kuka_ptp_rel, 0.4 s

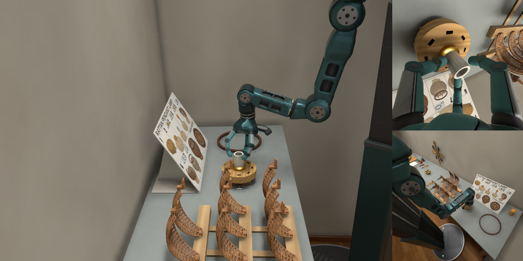R joints -26 5 102 -4 -108 -76, 359 221 110, -11 58 -81, -15 79 59, 50, tips 0 -33 152, 29 17 153, -29 17 152. Torso joints 795. Base. Camera -406 1245 855, 62 -65 -44, -74 -67 -7

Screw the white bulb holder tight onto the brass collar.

PTP_REL {A1 -1.77, A2 10.41, A3 -14.37, A4 0.54, A5 6.90, A6 -42.31}
GRIP(48.0)
SET_thumb({thumb_x 0.0, thumb_y 2.6, thumb_z -0.8})
SET_index({index_x -2.9, index_y -1.8, index_z 0.0})
SET_middle({middle_x 2.3, middle_y -1.6, middle_z 0.0})
